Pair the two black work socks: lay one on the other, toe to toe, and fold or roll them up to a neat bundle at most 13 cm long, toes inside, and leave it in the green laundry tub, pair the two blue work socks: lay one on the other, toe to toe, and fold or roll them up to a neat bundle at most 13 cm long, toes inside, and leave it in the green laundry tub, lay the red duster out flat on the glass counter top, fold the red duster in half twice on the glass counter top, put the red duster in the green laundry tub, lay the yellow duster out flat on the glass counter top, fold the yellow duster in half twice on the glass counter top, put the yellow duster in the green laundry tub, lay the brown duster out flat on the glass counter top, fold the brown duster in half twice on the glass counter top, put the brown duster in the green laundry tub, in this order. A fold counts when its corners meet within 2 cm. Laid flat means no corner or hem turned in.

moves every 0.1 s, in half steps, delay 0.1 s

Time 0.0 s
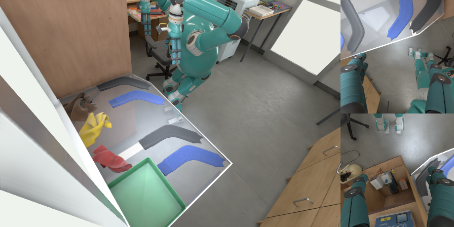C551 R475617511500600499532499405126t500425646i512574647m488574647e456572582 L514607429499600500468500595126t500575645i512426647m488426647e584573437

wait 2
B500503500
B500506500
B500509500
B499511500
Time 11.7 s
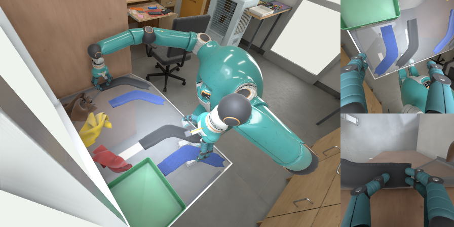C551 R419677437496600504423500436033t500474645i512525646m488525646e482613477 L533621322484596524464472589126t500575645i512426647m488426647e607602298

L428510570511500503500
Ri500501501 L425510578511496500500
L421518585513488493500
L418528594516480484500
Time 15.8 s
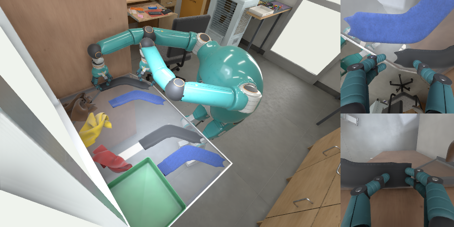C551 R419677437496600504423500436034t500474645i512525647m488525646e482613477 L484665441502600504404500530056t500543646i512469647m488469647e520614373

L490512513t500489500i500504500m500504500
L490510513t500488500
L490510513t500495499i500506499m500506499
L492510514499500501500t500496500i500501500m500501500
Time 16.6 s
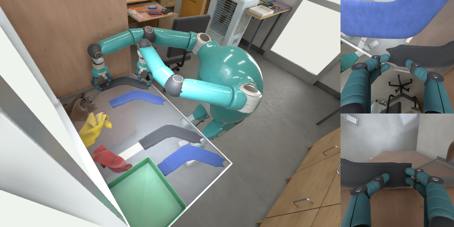C551 R419677437496600504423500436034t500474645i512525647m488525646e482613477 L480669446501600504404500530034t500526646i512475647m488475647e520616381

L494510509
L496510504
Ri500500499 L497510503
L499510501
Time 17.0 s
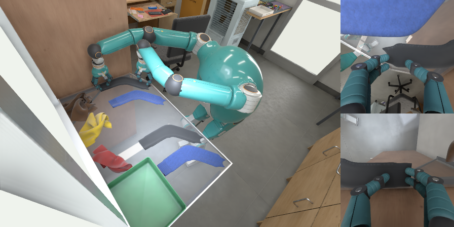C551 R419677437496600504423500436034t500474645i512525646m488525646e482613477 L479672448501600504404500530034t500526646i512475647m488475647e520617383

L499508501
L499508501
Ri500500501 L499508501
L500508500
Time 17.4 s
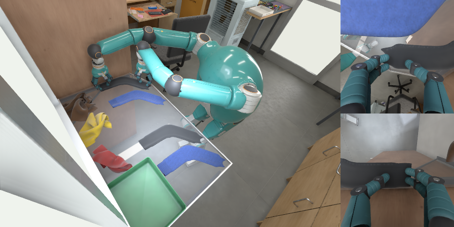C551 R419677437496600504423500436034t500474645i512525646m488525646e482613477 L479674448501600504404500530034t500526646i512475647m488475647e520618384

L501508501
L499510501
L499510501
L499510501
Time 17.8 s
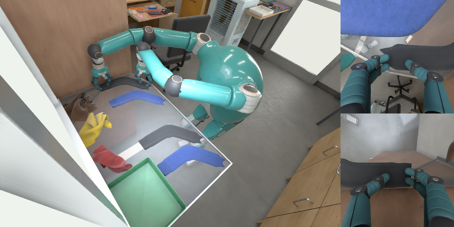C551 R419677437496600504423500436033t500474645i512525646m488525646e482613477 L479675448501600504404500530034t500526646i512475647m488475647e520619384

L499508501
L500508500
L500506500
hold
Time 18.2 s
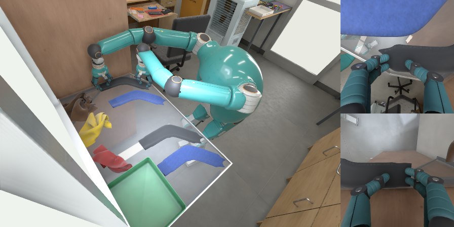C551 R419677437496600504423500436033t500474645i512525646m488525646e482613477 L479677448501600504404500530034t500526646i512475647m488475647e520620384

Ri500501501
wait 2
R500504500i500501500 L500502500
R500508500 L500506500
R500510500 L499508499
R500512500 L499508499
